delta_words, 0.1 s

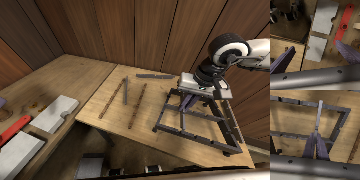R 212 359 215, -1 100 -1, -95 0 32, 8. L -405 188 124, 0 100 0, -100 0 -7, 128. Base. Head -4 48. Camera 465, 0 74 67, 100 0 0

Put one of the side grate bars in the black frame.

R left 1 down 3 away 1 tipaway 0 close 8 L right 0 B500500500
